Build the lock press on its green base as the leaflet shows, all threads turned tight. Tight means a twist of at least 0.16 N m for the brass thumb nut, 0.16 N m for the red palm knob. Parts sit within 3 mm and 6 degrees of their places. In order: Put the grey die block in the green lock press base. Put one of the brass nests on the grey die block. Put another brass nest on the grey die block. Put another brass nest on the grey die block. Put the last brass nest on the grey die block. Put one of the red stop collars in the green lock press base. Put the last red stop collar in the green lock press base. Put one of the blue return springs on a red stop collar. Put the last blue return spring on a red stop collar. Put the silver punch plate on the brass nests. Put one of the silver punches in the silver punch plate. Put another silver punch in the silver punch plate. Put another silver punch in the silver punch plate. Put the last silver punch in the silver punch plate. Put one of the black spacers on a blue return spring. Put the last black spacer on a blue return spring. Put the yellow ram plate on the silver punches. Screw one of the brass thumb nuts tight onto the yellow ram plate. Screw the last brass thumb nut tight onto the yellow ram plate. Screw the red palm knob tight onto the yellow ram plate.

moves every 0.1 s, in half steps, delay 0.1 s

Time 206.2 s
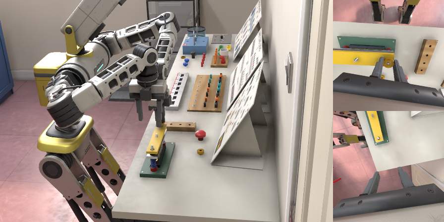C526 R479676590500600500599500484051e423645552 L484718660500600500543500590027e496640727

L500500500500606500500
L500500500500580500500
L500500500500552500500
L500500500500538500500e500500500
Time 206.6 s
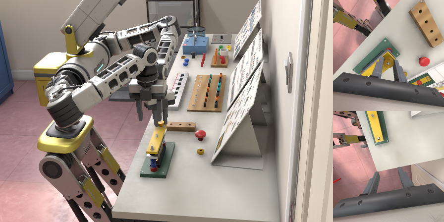C526 R479676590500600500599500484051e423645552 L484718660500600500593500537027e497643729

L500500500500536500500
L500500500500536500500
L500500500500542500500
L500500500500568500500
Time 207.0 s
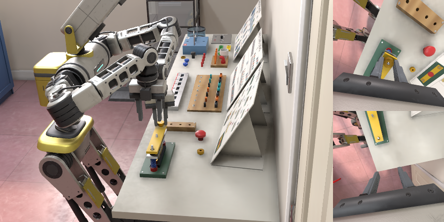C526 R479676590500600500599500484051e423645552 L484718660500600500600500509027e497644729

L500500500500594500500
L500500500500608500500e502508501
L500500500500606500500
L500500500500580500500
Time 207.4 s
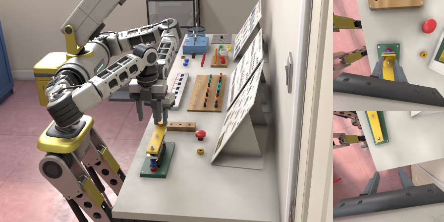C526 R479676590500600500599500484051e423645552 L484718660500600500585500448027e498646729

L500500500500552500500
L500500500500540500500
L500500500500536500500
L500500500500536500500
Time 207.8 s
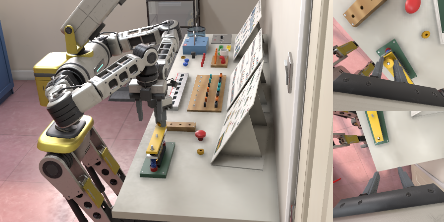C526 R479676590500600500599500484051e423645552 L484718660500600500552500415027e498648729

L500500500500538500500
L500500500500488500500
hold
hold
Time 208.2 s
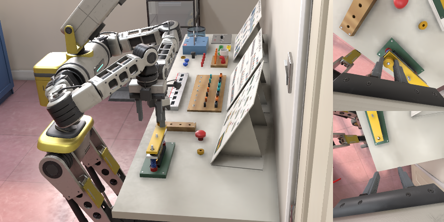C526 R479676590500600500599500484051e423645552 L485718660500600500540500408028e498648729

hold
hold
L500500500500522500500
L500500500500548500500
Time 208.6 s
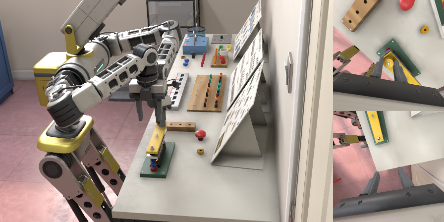C526 R479676590500600500599500484051e423645552 L485718660500600500543500410027e498648729

L500500500500560500500
L500500500500562500500
L500500500500560500500
L500500500500560500500
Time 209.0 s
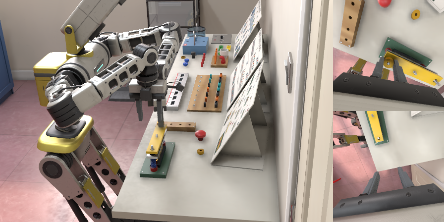C526 R479676590500600500599500484051e423645552 L484718660500600500501500400026e499650730

L500500500500562500500
L500500500500560500512e500498500
L500500500500556500500
L500500500500550500500
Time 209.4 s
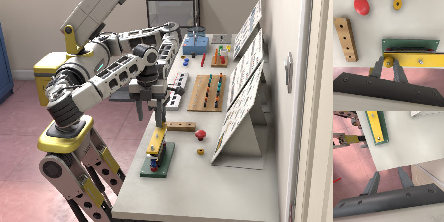C526 R479676590500600500599500484051e423645552 L485718660500600500458500409040e499650730

L500500500500544500500
L500500500500536500500
L500500500500522500500
hold
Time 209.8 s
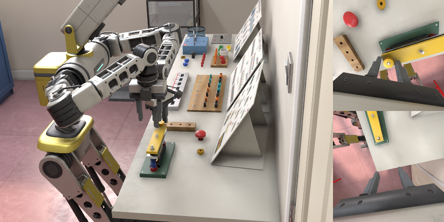C526 R479676590500600500599500484051e423645552 L484718660500600500433500426039e499651730

hold
R505508509500498500500 L500488500
R515518521500496500493 L500474500
R529536540500492500500 L501464503500496500500
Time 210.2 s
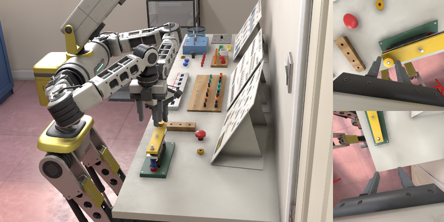C526 R480678592500600500599500485051e424645552 L484717660500600500432500427039e499651730

R540550555500488500500 L501458507500492500500
R551560566500484500500 L507442520500486500500
R555564572500482500500 L513426538500480500500
R555568576500480500500 L520422562500472500500
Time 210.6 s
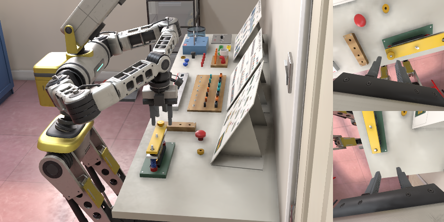C526 R488687602500600500600500493044e435645556 L485708662500600500436500423039e498646733

R555568576501480498500e574510545 L525430583500466500500e477464590
R556566575501478498500 L529444598502462501500e470474600
R556566575501478498500 L531454605502462501500e464488604
R558568575501478498500 L534462609500462500500e458498604
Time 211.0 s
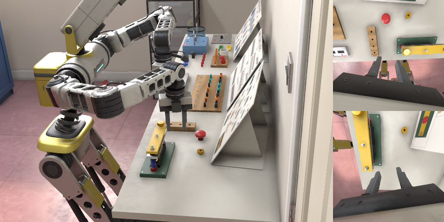C526 R501704621500600500599501510044e451648566 L491691682500600500460500408039e493639751

R558568575501478498500 L534466609500460500500e451502599
R556566575501480498500 L533470610502460501500
R555566572501482498500 L533470610502462501500
R551564566501484498500 L534470609502464501500
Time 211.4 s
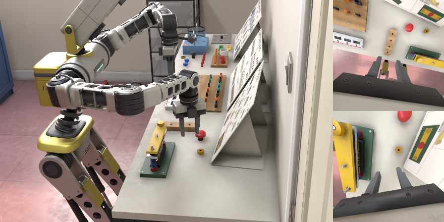C526 R513718637500600500597500526044e466654580 L498684706500600500489500401039e482639773

R544560557500486500500 L533472604502466501500
R531550536501490498500 L530476592502474501500
R517538518501494498500 L524480574502480501500e465508533
R508528501 L516484550503486499500e474500522
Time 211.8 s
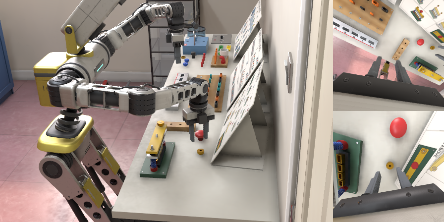C526 R521731648500600500594500534044e474662594 L505678727499600499511500401039e471644787

R502520494 L510492530501492498500
R500510494 L505498515
hold
hold
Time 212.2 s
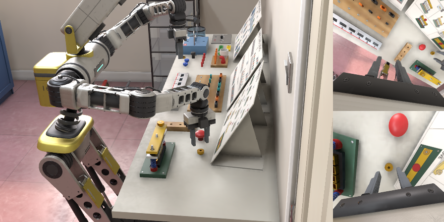C526 R522734647500600500594500535044e474664595 L506676733500600500517500401039e467644790

hold
hold
R502514501
R502528501
R500532500
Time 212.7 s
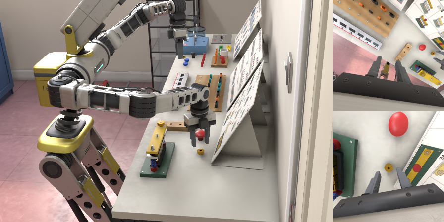C526 R522736647500600500594500535044e474665595 L506676733500600500517500401039e468644790

R500528500
R500528500
R500526500
R500518500
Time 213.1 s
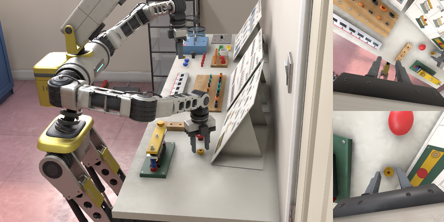C526 R522743647500600500594500535044e474668596 L506676733500600500517500401039e468644790

R500508500
R500502500
R500500500500500500460
R500500500500500500460
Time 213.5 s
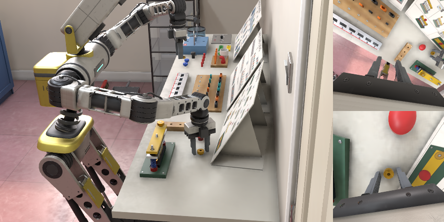C526 R522744647500600500594500535044e474670597 L506676733500600500517500401039e468644790

R500500500500500500464
hold
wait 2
R500488500
R500478500500498500500
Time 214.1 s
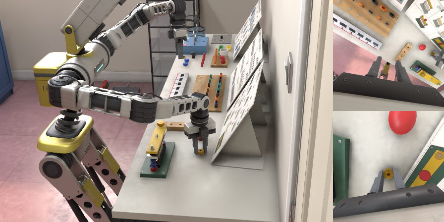C526 R522744647500600500594500535026e474670597 L506676733500600500517500401039e468644790

R493470495500490500500
R485464490500482500500
R469456476500468500500
R453454468500454500500
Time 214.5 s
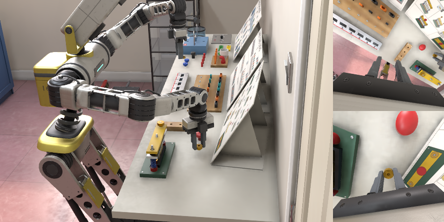C526 R520737645500600500590500544026e473666594 L506676733500600500517500401039e468644790

R442452461499442502500
R437452459499436502500
R437454457499434502500
R439456458499434502500
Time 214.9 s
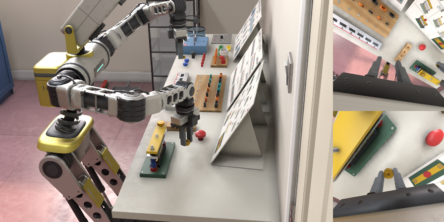C526 R507727637501600500562499578026e466660581 L506676733500600500517500401039e468644790

R439458458499434502500e454470449
R439458460499434502500
R439454460499434502500
R437454457499434502500
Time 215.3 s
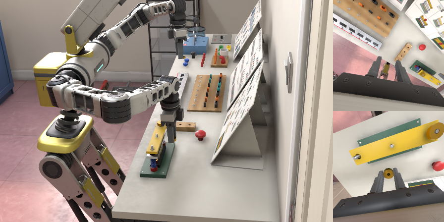C526 R494717628501600500517500598026e456654569 L506676733500600500517500401039e468644790

R439458458499440502500
R442464461499448502500
R453476468500460500500
R465492475500472500500
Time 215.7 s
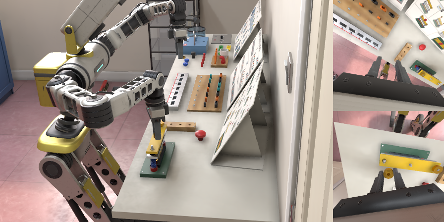C526 R481709619501600500475500597026e444652559 L506676733500600500517500401039e468644790

R480506485499484502500
R493514495499492502500
R498518499
R500516500
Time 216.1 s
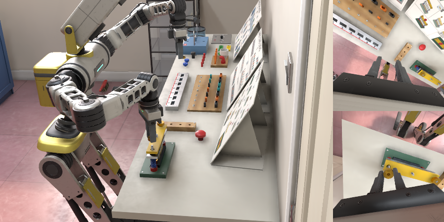C526 R477710617500600500465500594026e438653556 L506676733500600500517500401039e468644790

R500510500
hold
hold
hold
R500506500
